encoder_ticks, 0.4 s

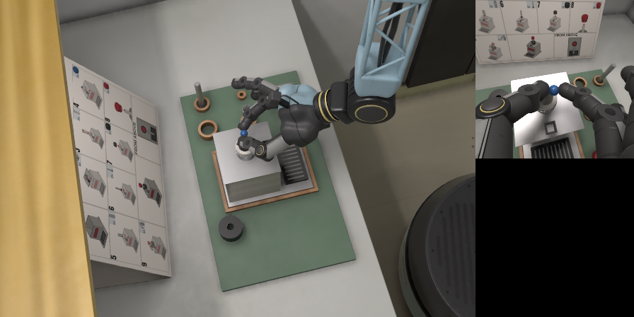R joints 3 53 3 125 2 -52 83, 762 -3 202, 80 -1 -60, 2 -100 5, 11, tips 0 -19 176, 30 96 175, 0 15 178, -30 96 176. Torso joints 772. Camera 670 555 1307, 9 -41 -91, -100 -6 -7
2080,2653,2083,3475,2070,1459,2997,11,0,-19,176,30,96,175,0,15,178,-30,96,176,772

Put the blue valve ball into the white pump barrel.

2067,2681,2089,3466,2091,1433,2992,0,0,-17,176,30,106,170,0,11,177,-30,106,171,772
